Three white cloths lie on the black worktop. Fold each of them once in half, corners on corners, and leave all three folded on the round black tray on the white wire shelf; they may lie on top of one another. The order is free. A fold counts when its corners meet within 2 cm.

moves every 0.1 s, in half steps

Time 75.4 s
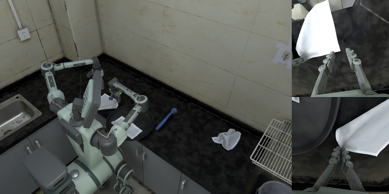C543 R438816589505597526418489556003e488746507 L400800617500600500424500565039e325731577

L500500500
hold
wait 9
L507524500
L516548501500498500500
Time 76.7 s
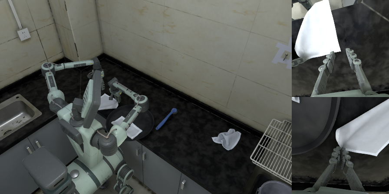C543 R438816589505597526418489556003e488746507 L401804616500600500424500565039e326731578

L521566501
L522572502500498500500
L518560502
L509542501501498498500
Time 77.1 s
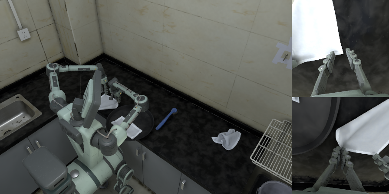C543 R438816589505597526418489556003e488746507 L406818617499600500423500564039e331734581

L504530500e510500504
L501524498e508498502
L500512500e502504501
hold
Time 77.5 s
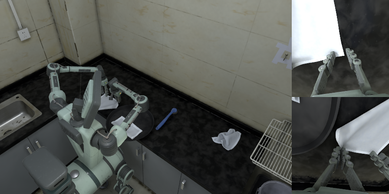C543 R438816589505597526418489556003e488746507 L406821617500600500423500563039e332735581

hold
L498504499499500502480
hold
hold
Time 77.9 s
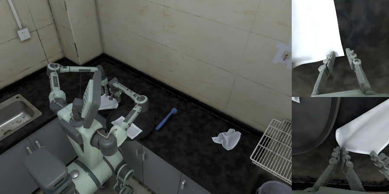C543 R438816589505597526418489556003e488746507 L406821617500600500423500563039e333735581

hold
hold
hold
L497506501
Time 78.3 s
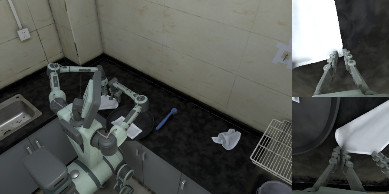C543 R438816589505597526418489556003e488746507 L406821617500600500423500563019e333735581

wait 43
L497504501500500500490
L497506501500500500490
L497508501502500501490
hold
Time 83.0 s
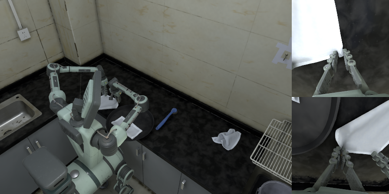C543 R438816589505597526418489556003e488746507 L406821617501600500423501564018e332735581

hold
L496506502499500502495
L496506502499500502495
L494506501501500503495
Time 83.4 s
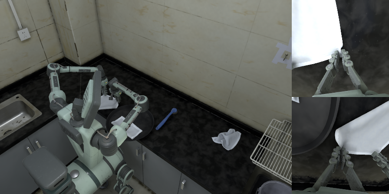C543 R438816589504596526418489556003e488746507 L406821617501600500423501564008e333735581

hold
hold
hold
R503478499498502499500 L498480499503498499500
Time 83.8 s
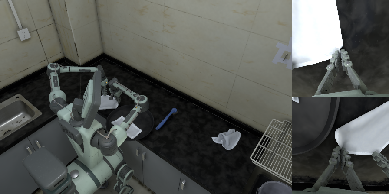C543 R438816589504596526418489556003e488746507 L406821617501600500423500564006e333735581

R504450498498504496500 L499450497504500498500
R505424496498504496500 L502418497508500495500
R506410494496504495500 L503400495509500494500
R506406494496504495500e491444499 L504394493509500494500e473474483
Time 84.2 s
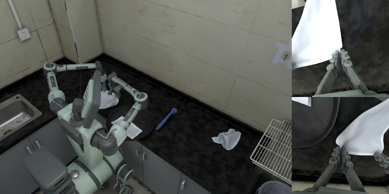C543 R439801588507597524420491559003e487739507 L407806616505600505423501563006e327732579

R504404493496504495500e486438501 L504390493509500494500
R504402493496504495500 L504390493510502495500
R506402494496506495500 L505390491511502493500
R510404492497506493500 L509390489510500492500
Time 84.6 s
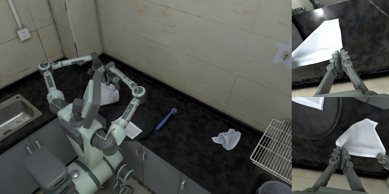C543 R440779587511597521421496562003e484726506 L409782614511599513423500564006e323727575

R516408486497504493500 L517394484509500494500e501470494
R532418471499504494500 L533408469508502495500e515460498
R552432454500504496500 L553424453508502495500
R567454440 L567450440505500496500
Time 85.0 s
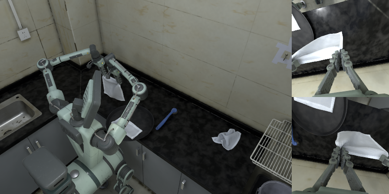C543 R447761581516597520423499564003e488717501 L416762607516597519424500565006e325720575

R574474433501502498500e577484439 L574472433504500498500
R579488429502502497500e577488432 L581486430502500497500
R580492427e575496428 L582490428502500497500
R579494429499500497500 L579494429502502497500
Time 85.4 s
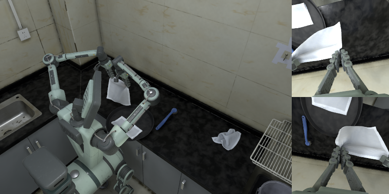C543 R464757565518596522424499565003e505714486 L433757592517596521423500564006e338712577

R577498432 L575498431e567462501
R566504442 L566504442e564468499
R558508451 L558506451e559476499
R551512456497502501500 L552512457497500501500e557484500
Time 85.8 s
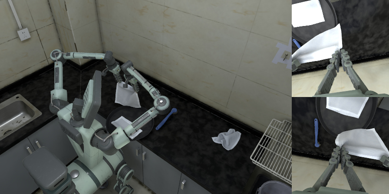C543 R479757552518596522424499564003e517717472 L448757579518596522424499565006e352704577

R550514458 L551516459e557486500
R550516458496500502500 L551518459497500501500e555490499
R547522458 L546522460e553492498
R529538464497500501500 L528538466e538502500
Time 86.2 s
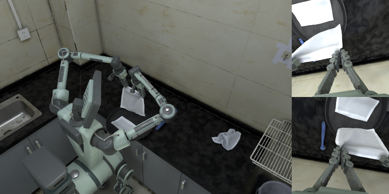C543 R490761543517596521424499565003e524721460 L459761569517596521424500565006e365702576

R510550469 L509552470497500501500e518510504
R493558472496500500500 L491560473
R483560473496500502500 L481560474497500501500
R472560469494500506500 L472560469495500504500
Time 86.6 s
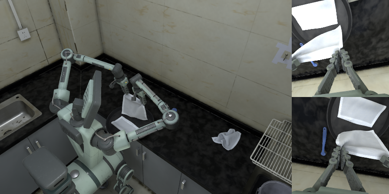C543 R489773536516597519424500564003e527727455 L458773563516597519424500565006e367705578

R466560460491502506500 L466560460491500506500
R460560454489500507500 L460560454490500508500
R459558452488500509500e506522494 L458560453488500512500e499516509
R461556453485500512500e505522496 L460556454485500512500e506516506
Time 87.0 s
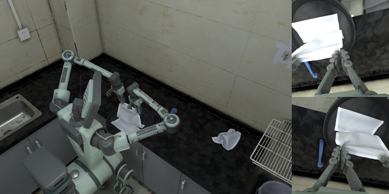C543 R481787527511599512424500565003e529733454 L450787553510599512424500565006e367709580

R463554456483500516500e504526498 L463552456482500515500e506522509
R466550463481500516500 L466548463481502516500e508526510
R473544467481500516500 L472544466481502516500
R479536473482500515500 L477536472484500514500
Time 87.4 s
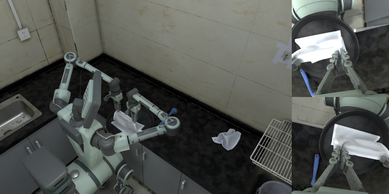C543 R474798518499600499424500565003e529739454 L442798545499600499424500565006e369714582

R481528477485500512500 L482528480485500512500
R490516487491500506500 L488516488
R498504496
hold
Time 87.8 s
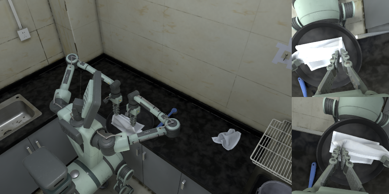C543 R471802515493599492424500565003e530742454 L440802542494599492424500565006e370717583

hold
hold
hold
R510506511504496498500 L506506506504496498500
R520514521509492494500 L513512510508490495500
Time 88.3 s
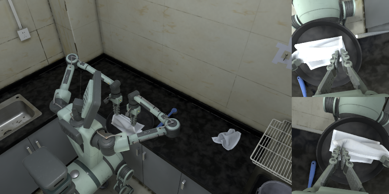C543 R472802517495600494422500563003e530742454 L441802542495600494423500563006e370717583

R528520527512488491500 L518520516511488493500
R532522532512488491500 L519524519512488491500
R529526532509490494500 L521526520510490492500
R526532530505494496500 L521530523505494496500e512508503
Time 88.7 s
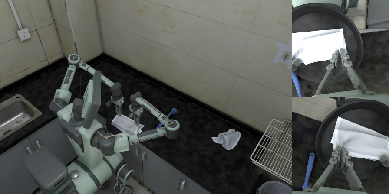C543 R479808523500600501418500557003e530744454 L445808546501600501418500557006e373718583

R521534527501496498500 L520534524e514514504
R518534525 L517536522e514518504
R514532523 L515534521497500501500e512518503
R512528519499500502519 L513526517497500501516
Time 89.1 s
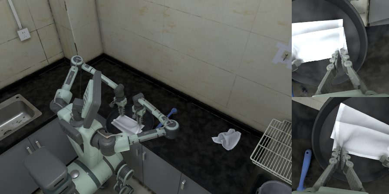C543 R483815529500600501417500556003e529748457 L449816551500600500417500556006e376722583

R508516510 L507514511
L502504504
hold
hold
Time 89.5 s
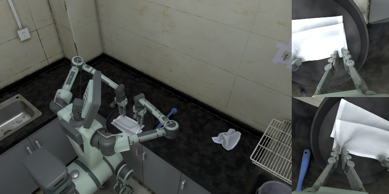C543 R483816529500600500417500556013e529749457 L450817552500600500417500556020e377723584

hold
hold
hold
R500500500500500500512 L500500500500500500512
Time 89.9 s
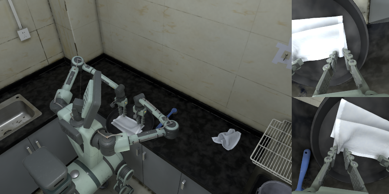C543 R483816529500600500417500556024e529749457 L450817552500600500417500556022e377723584

R504500498 L495500504
R509496494500500500512 L490496505500500500518
R512488491 L486488508
R515476491 L487478510
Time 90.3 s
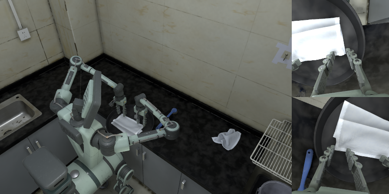C543 R485815528500600500417500556040e529748455 L447815554500600500417500556040e374723584

R512460491 L489460510
R509448494e504468490 L491448506e485488498
R506446494 L493446503e483474494
R504452498 L496454502
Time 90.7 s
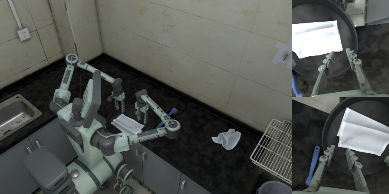C543 R487804526500600500417500556040e530743453 L445804555501600500417500556040e369718583

R501474498 L497472501
R500492500 L500490500
hold
hold
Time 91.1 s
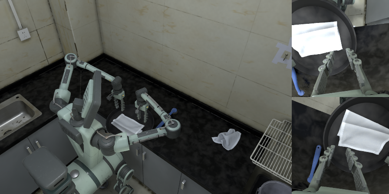C543 R487802526500600500417500556040e530741453 L445802555500600500417500556040e368717583

R522496495499488497500 L482498517500496500500
R548492490499474497500 L460494539498492499500
R576488483500460496500 L438490558498490499500
R594486478500448493500 L424486570498488499500e394512493
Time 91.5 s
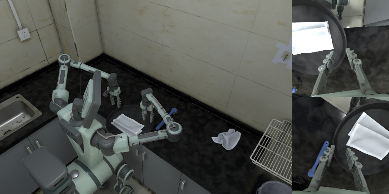C543 R500800524503600501406502535040e531741447 L435800565501600499414501551040e357719583

R605484475500440493500 L416486580498486499500e386518486
R609484475497438493500 L412486582498486499500e392528481
R612486475495438492500 L411486584498486499500e394532474
R612488475496438491500 L413486585498486499500e407532471
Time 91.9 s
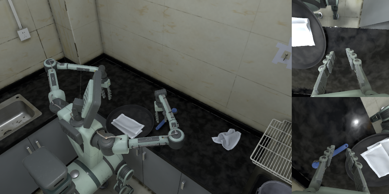C543 R524796518507600501401507489040e533740435 L416797583504600497409505542040e332724579

R612492475496438491500 L412486586498486499500e418532469
R610498474495438492500 L410486585497486501500
R610502474494436491500e500498474 L410486585497486501500
R612506475495436490500e499496478 L412486586498486499500
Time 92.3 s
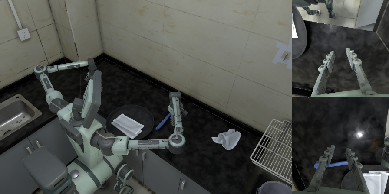C543 R549796512512599502417511444039e533740427 L396793601506600495405507532040e315732572

R612512475493438489500e499500486 L410486585500486500500
R612518475492438490500 L409486587499486502500
R611522477492438490500 L412484586497486501500
R612526475490438489500 L412486586497484501500
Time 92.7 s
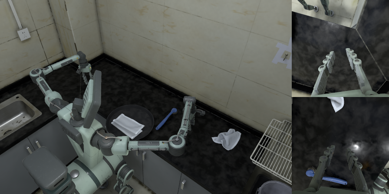C543 R573800506517599502452510413040e533741425 L377790620508599493403509521040e309737568

R612530475490438489500 L412486586500486500500
R608532477489438491500 L412486586499486502500
R604530477489442491500e501506529 L412484586497486501500e517486510
R597528480490448489500 L412484586497486501497e527478517
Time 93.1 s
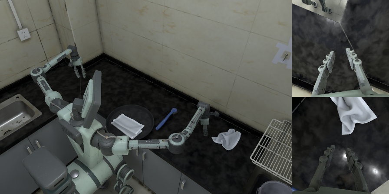C543 R597806500521598503495504400040e533743430 L357787639510599491401511510040e310736569

R577520486492458490500 L416484582500486500500e536474525
R552514492494470494500 L422486577499486502500
R525508497498484496500 L439488561499490502500
L459492543502494501500
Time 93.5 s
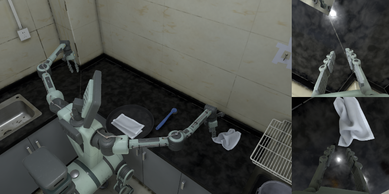C543 R606809498523597504514500401040e533745435 L341785653511599490401512501037e320731574

R499500502499500497500 L481494523
L495498509
hold
hold
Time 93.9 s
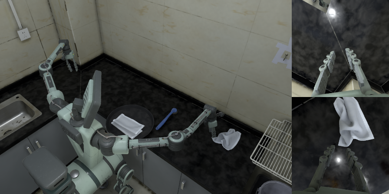C543 R606809499524597503514500401040e533745435 L340784655511599491401511501037e322731576

hold
hold
R511522502
R522542502
R521546504 L502500501
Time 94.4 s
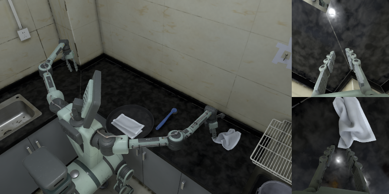C543 R609813499524597503514500401040e533747438 L340784655511599491401511501037e322731576

R515536502
R508528502
R504524500
R502514501
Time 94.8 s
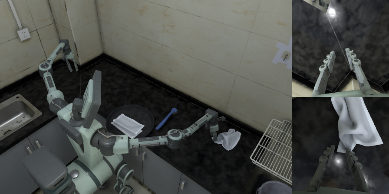C543 R611820499524597503514500401040e532751442 L340784655511599491401511501037e322731576

hold
hold
R500502500500500500479
hold
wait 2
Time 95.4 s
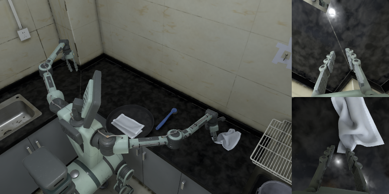C543 R611821499524597503514500401039e532751442 L340784655511599491401511501037e322731576

hold
hold
hold
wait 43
R500502500500500500491
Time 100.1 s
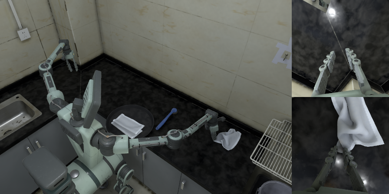C543 R611821499524597503514500401019e532751442 L340784655511599491401511501037e322731576

R500504500500500500491
R500504500500500500491
R500504500500500500492
R500502500500500500495
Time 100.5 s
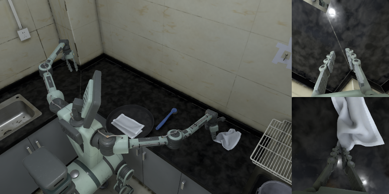C543 R611821499524597503514500401009e532751442 L340784655511599491401511501037e322731576

R500502500500500500495
R500502500502500501495
hold
R500502500500500500500
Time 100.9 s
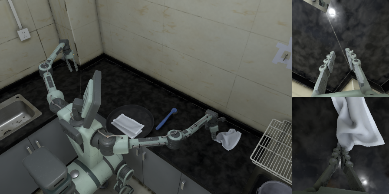C543 R611821499524597504514500401003e532751442 L340784655511599491401511501037e322731576

hold
hold
hold
R494476501505504496500
R488448504510510492500
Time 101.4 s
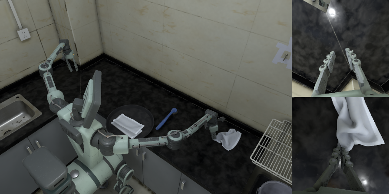C543 R610820499525597504513501401003e532750439 L340784655511599491401511501037e322731576

R481416505516514486500e506460429 Le500502500
R474396508519518484500
R471382508522520483500
R470376510525520482500
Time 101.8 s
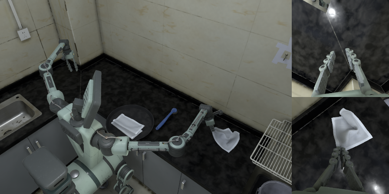C543 R605798501538591513501514401003e533742423 L340784655511599491401511501037e322731576

R469374509527520483500
R468374511528520485500e490468452
R457378516529522487500
R444386522531522491500
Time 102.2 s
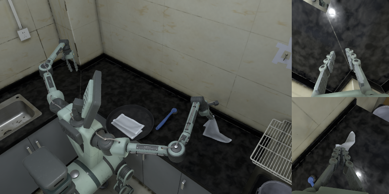C543 R597770504552582525489535407003e531736412 L340784655511599491401511501037e322731576

R428402529534520498500
R411418537536518503500
R397438542536516510500
R389454547534516517500
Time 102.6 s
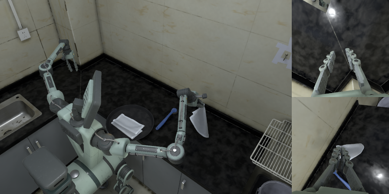C543 R578752511556574538476558422003e530734408 L340784655511599491401511501037e322731576

R384466551532514520500e501482514
R380472553531512522500
R381472552530512523500
R381474552529512525500
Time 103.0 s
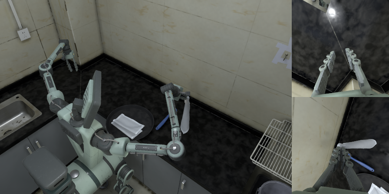C543 R552745522550571550459570441003e530731412 L340784655511599491401511501037e322731576

R381474552529512525500
R381474552529512525500e503480544
R380474550529512525500e502476550
R380474550528510527500e501480559
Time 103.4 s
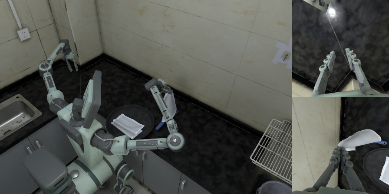C543 R526739532543567561441572462003e531727422 L340784655511599492401511501037e322731576

R380478553524508526500e498476569
R383484553519508526500e495476577
R380490553514506527500e489474587
R380498553508502529500e482474590
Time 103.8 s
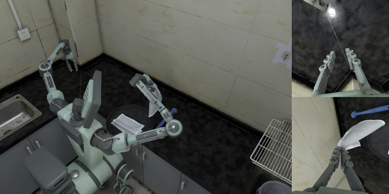C543 R500735544534565568426563477003e529721439 L340784655511599492401511501037e322731576

R380504553504500528500e476476593
R381508552499498528500
R383512553497498528500
R383514553495498527500
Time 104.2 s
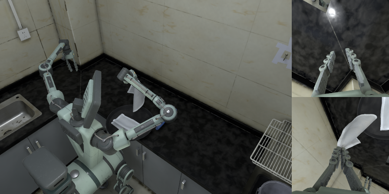C543 R473736556520571568414546477003e523717460 L340784655511599492401511501037e322731576

R380514553495498527500e453492591
R380514553495496527500e451496583
R382512554495496527500e445502581
R382512554495498527500e442508579
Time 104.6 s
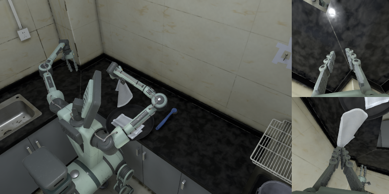C543 R447740567504577564407527473003e511715480 L340784655511599492401511501037e322731576

R382512554497498528500e439512575
R382514554497498528500e436514569
R382514554495498527500
R382514554496498526500
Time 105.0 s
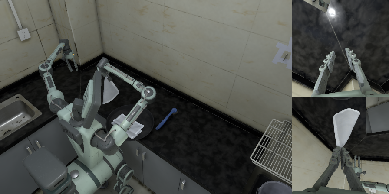C543 R420743579487579560404506472003e496718497 L340784655511599492401511501037e322731576

R382512554496498526500
R384514555495498527500
R384514555495498527500e421526545
R388520553495498527500e419526540
